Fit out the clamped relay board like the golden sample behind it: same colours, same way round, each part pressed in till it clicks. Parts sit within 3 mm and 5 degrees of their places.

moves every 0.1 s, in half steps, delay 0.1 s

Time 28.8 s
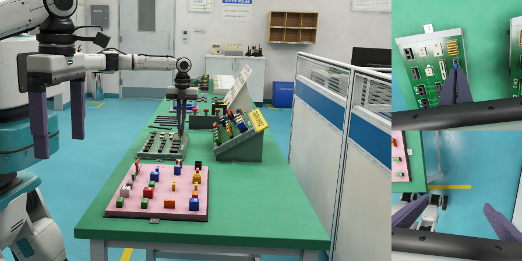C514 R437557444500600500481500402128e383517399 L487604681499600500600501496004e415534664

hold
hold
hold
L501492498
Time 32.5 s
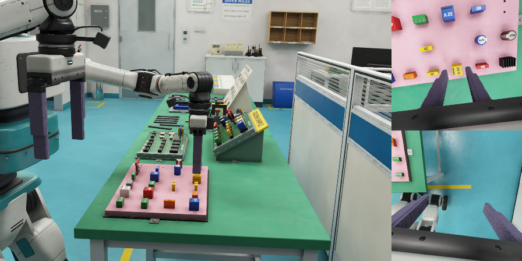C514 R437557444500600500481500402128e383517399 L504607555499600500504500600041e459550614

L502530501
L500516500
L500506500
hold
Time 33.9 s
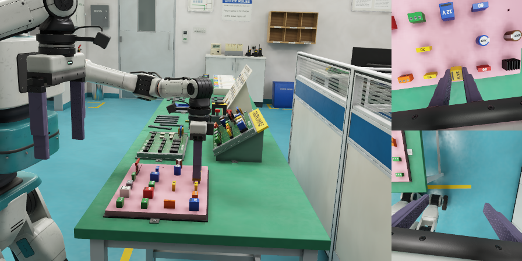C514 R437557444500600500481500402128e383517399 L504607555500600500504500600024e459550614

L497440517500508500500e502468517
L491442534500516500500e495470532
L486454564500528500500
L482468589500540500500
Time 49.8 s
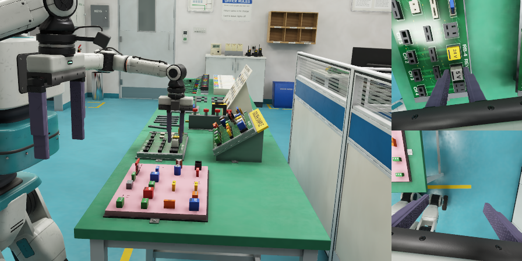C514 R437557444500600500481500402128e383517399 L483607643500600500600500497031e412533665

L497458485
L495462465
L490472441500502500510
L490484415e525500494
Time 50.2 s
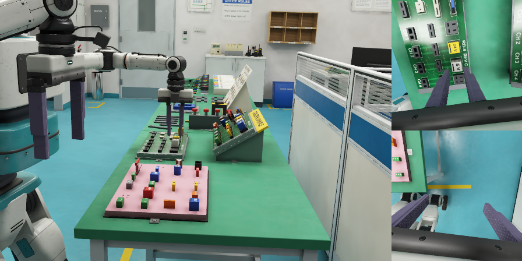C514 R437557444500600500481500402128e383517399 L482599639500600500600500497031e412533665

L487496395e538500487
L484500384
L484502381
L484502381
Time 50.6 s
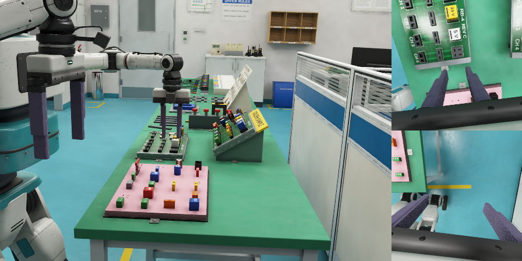C514 R437557444500600500481500402128e383517399 L479597615500600500600500496041e422534661

L485500382
L485500382
L484500381
L484500381e573508434
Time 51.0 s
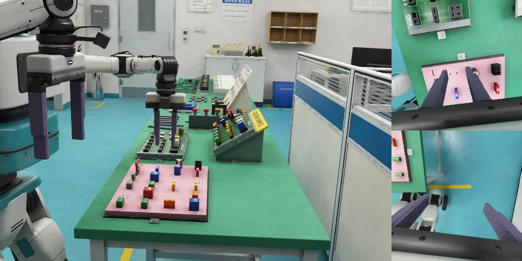C514 R437557444500600500481500402128e383517399 L476597589500600500600500496041e438538650

L484500384
L486502390
L488506402
L490518429
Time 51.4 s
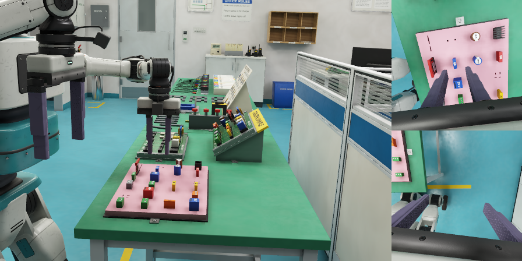C514 R437557444500600500481500402128e383517399 L473598565500600500600500496041e452540634

L493528457
L498530480
L500526493
L499518497
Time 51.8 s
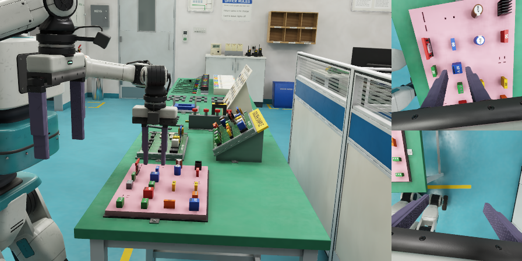C514 R437557444500600500481500402128e383517399 L471603556500600500600500496041e454543629

L500508500
hold
hold
hold
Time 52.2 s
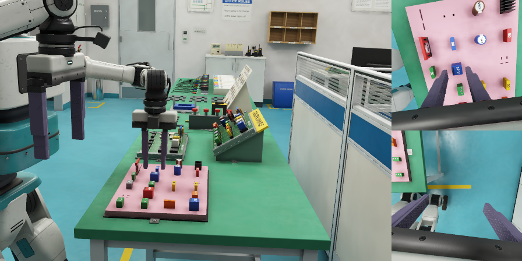C514 R437557444500600500481500402128e383517399 L471605556500600500600500496041e454544629

L500516500500500500493
L502532501
L500536500
L500528500
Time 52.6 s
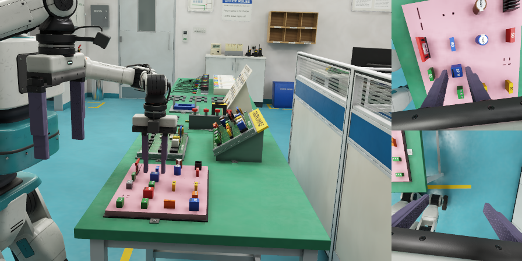C514 R437557444500600500481500402128e383517399 L471610556500600500600500496034e453546629

L500516500
hold
hold
L500500500500498500465
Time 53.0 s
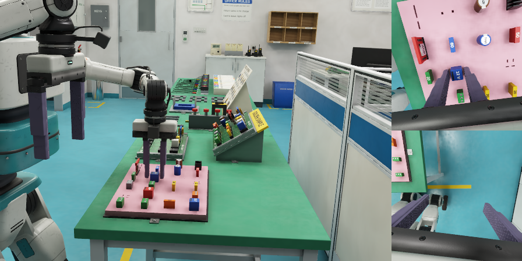C514 R437557444500600500481500402128e383517399 L471612556500600500600500496034e453547629

hold
hold
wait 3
L500488500
L500476500
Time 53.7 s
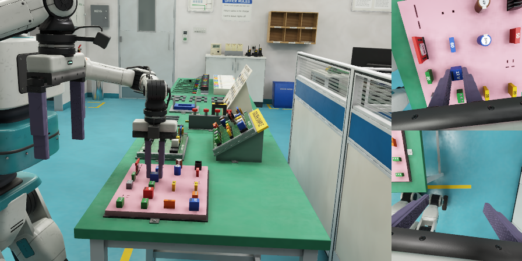C514 R437557444500600500481500402128e383517399 L471612556500600500600500497024e453547629

L499458502
L500446504
L503440518
L506442534e490468524
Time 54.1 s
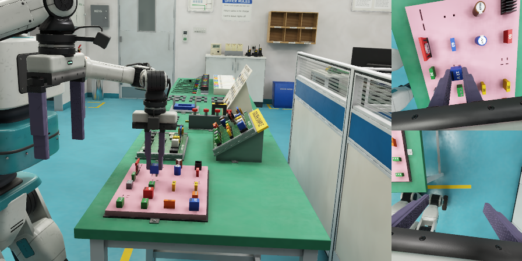C514 R437557444500600500481500402128e383517399 L471604557500600500600500497024e454544629

L509454563e472466551
L514468591
L516484611
L518494620
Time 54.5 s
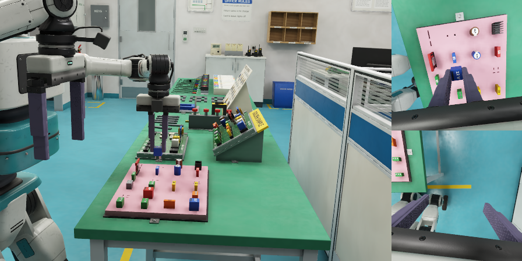C514 R437558444500600500481500402128e383517399 L474593573500600499600500497024e444537644

L518500624
L518502624
L518502624
L520500623
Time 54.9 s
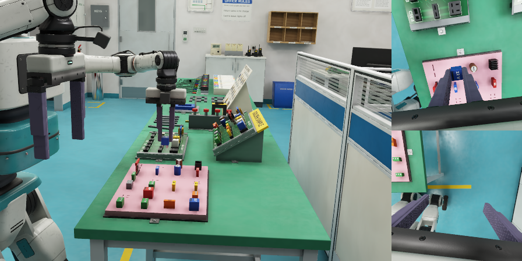C514 R437557444500600500481500402128e383517399 L478593600499600499600501497024e428535658

L518504620
L516510611
L514520587
L510530562
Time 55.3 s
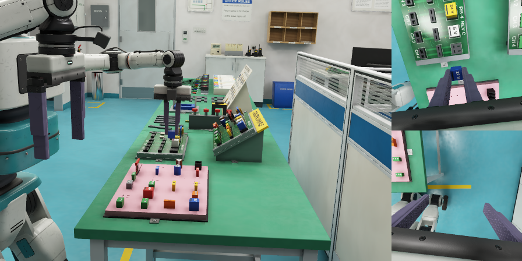C514 R437557444500600500481500402128e383517399 L482595625499600499600501497024e417533663

L506536534
L501534514
L501528503
L500522500
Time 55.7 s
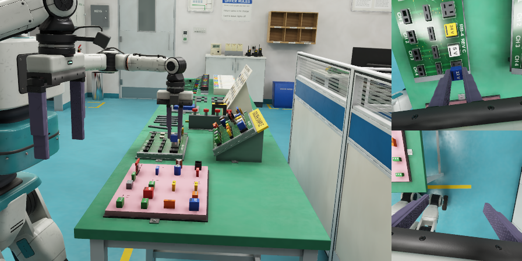C514 R437557444500600500481500402128e383517399 L483601631500600500600500497024e415534664

L501512498
L500506500
hold
L500500500
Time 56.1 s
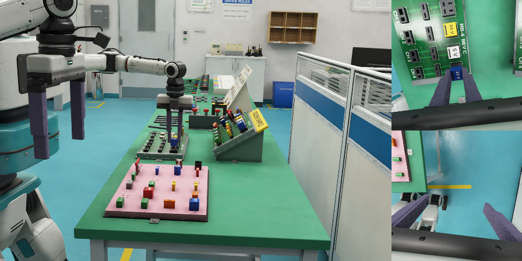C514 R437557444500600500481500402128e383517399 L483605631500600500600500497024e415534664

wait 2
L501502498500502500500
L501506498
L500510500
L499514502
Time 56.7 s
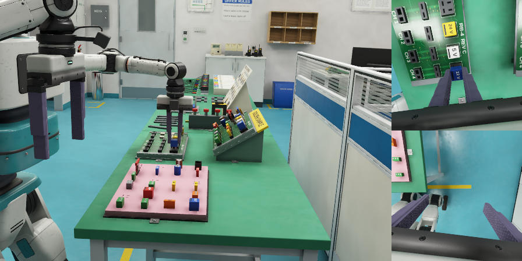C514 R437557444500600500481500402128e383517399 L483606631500600500600500496024e415535664

L497522501
L500532500
L500538500
L500544500
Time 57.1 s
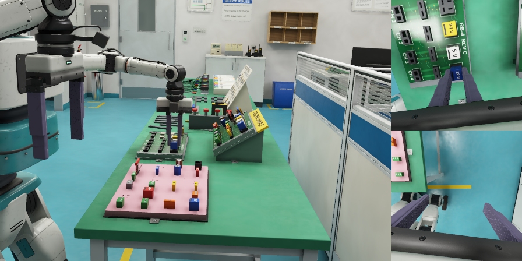C514 R437557444500600500481500402128e383517399 L483608631500600500600500496024e415535664

L500542500
hold
hold
L500518500
L500502500
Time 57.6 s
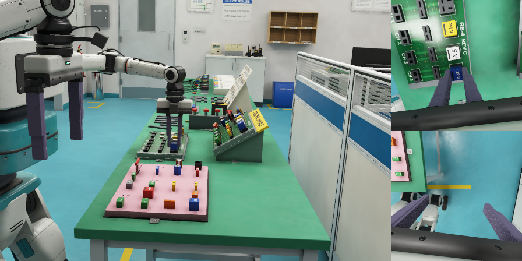C514 R437558444500600500481500402128e383518399 L483608631500600500600500496024e415535664

L500498500
hold
hold
hold
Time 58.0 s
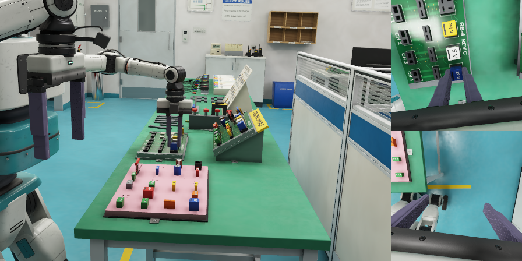C514 R437557444500600500481500402128e383517399 L483608631500600500600500496024e415535664

L500498500500500500510
L500498500500500500507
hold
hold
L498498499
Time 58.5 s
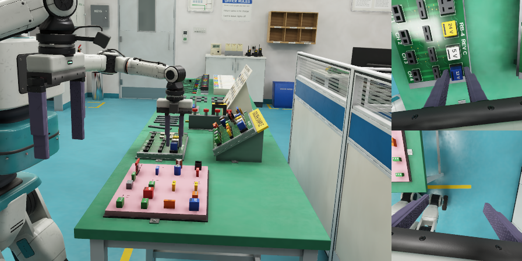C514 R437557444500600500481500402128e383517399 L483608631500600500600500496034e415535664

L498490499e499492502
L501478498e500492500
L503466495e504492500
L507460488
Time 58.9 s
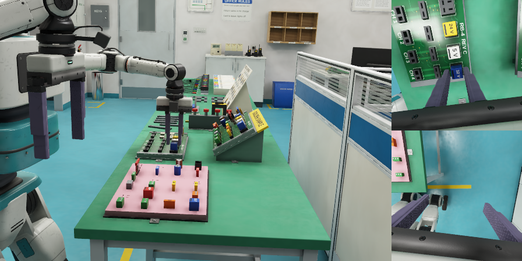C514 R437557444500600500481500402128e383517399 L483605631500600500600500496031e415533664

L516462468
L527472446500500500506
L540486424
L550496407
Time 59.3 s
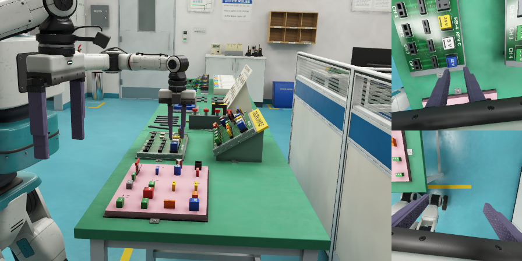C514 R437557444500600500481500402128e383517399 L486598624500600500600500496031e421534662

L556500396
L555500395
L550504402
L544508412
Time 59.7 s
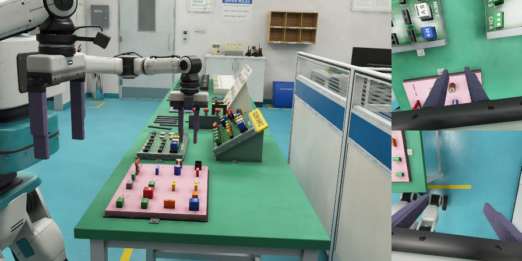C514 R437557444500600500481500402128e383517399 L497597603500600500600500496037e439537649

L533518436
L522528459e526504467
L511532481
L504526493
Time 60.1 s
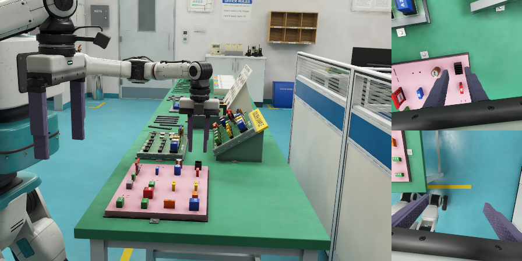C514 R437557444500600500481500402128e383517399 L505602587500600500600500496037e449540637

L500520500
hold
L500504500
hold
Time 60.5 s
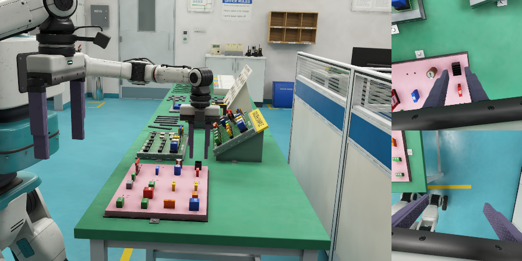C514 R437557444500600500481500402128e383517399 L505605587500600500600500496037e449541637

L500500500
hold
L500502500500500500493
L499514502
L499528502
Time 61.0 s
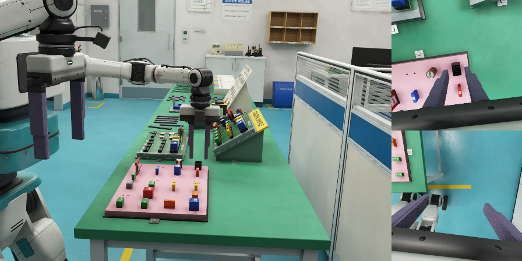C514 R437557444500600500481500402128e383517399 L505607587500600500600500496031e449541637

L499532502
L500528500
L500516500
hold
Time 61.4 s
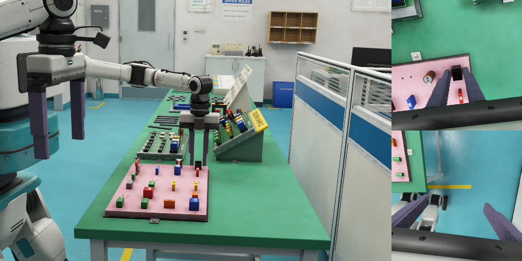C514 R437557444500600500481500402128e383517399 L505612587500600500600500496030e449543637

hold
L500500500500500500469
hold
hold
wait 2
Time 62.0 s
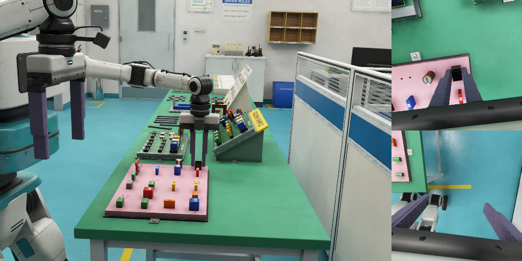C514 R437557444500600500481500402128e383517399 L505612587500600500600500496021e449544637

hold
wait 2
L500488500
L500474500
L500458500
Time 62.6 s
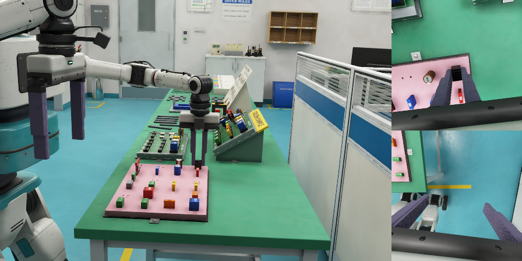C514 R437557444500600500481500402128e383517399 L505610587500600500600500496021e449543637

L500448504
L495442516
L491444532
L483456560
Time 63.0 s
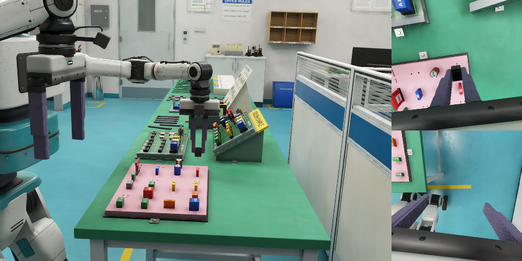C514 R437558444500600500481500402128e383517399 L504598591501600500600499496021e447539640

L478470585
L474486603
L471496613
L469500616e433482556
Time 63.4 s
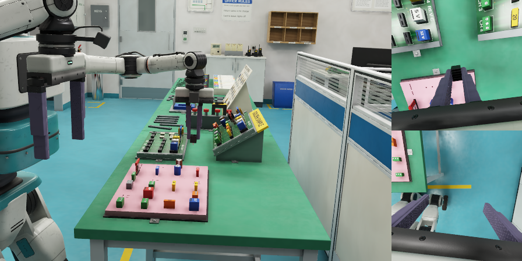C514 R437557444500600500481500402128e383517399 L500594609501600500600499496021e439537649

L469500616
L469500616
L471500617
L471500617
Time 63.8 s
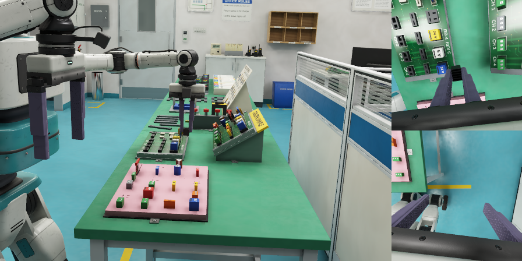C514 R437557444500600500481500402128e383517399 L493594634500600500600500496021e424534660

L469500616
L469500616502500501500
L471500617
L472500616
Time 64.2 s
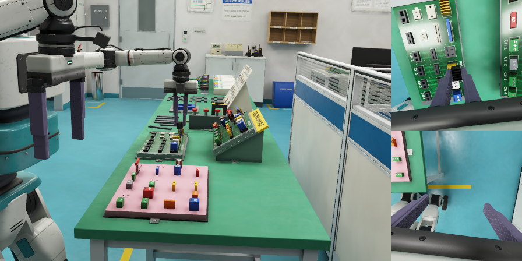C514 R437557444500600500481500402128e383517399 L486594663500600500600500496021e411531666

L470502615
L471506613
L473510605
L479522583
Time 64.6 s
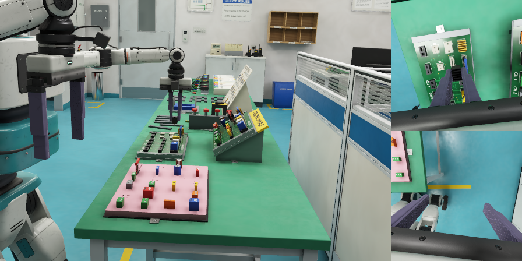C514 R437557444500600500481500402128e383517399 L479595687500600499600500496021e407531667

L485532556
L493538531
L497536512
L499530502
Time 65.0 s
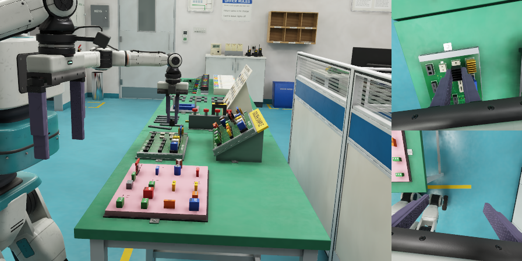C514 R437557444500600500481500402128e383517399 L477602695500600500600500496021e408531666

L500522500
L500512500
L500504500
L500502500
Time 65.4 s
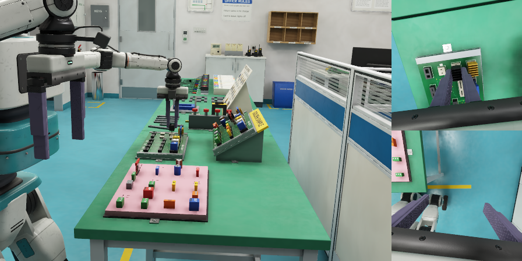C514 R437557444500600500481500402128e383517399 L477606696500600500600500496021e408532666

hold
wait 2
L501502498
L501506498
L498510499
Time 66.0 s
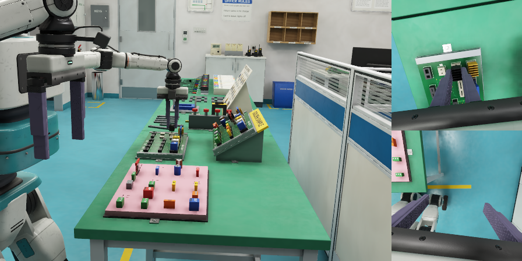C514 R437557444500600500481500402128e383517399 L477606695500600500600500496021e408532666

L500512500
L500520500
L500528500
L500532500
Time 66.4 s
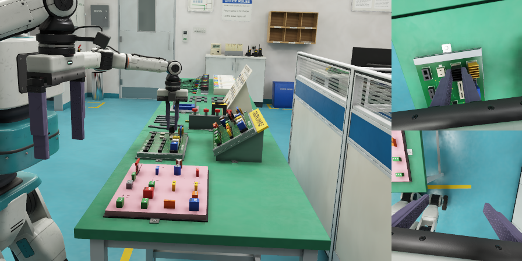C514 R437557444500600500481500402128e383517399 L477609695500600500600500496021e408532666

L500542500
L500544500
hold
hold
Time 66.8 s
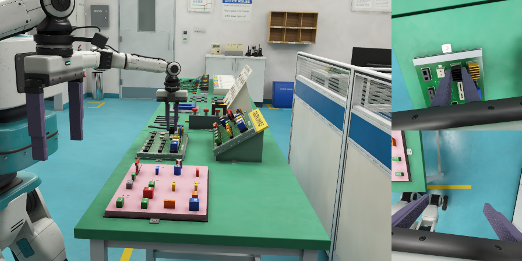C514 R437558443500600500481501402128e383517399 L477609695501600500600499497021e409532666

L500520500
L500502500
L500498500
hold
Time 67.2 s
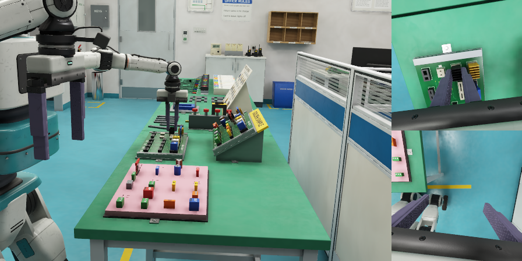C514 R437558444500600500481500402128e383517399 L477609695500600500600500496021e408532667

hold
hold
L500498500499502502510
L500498500499500502507
hold
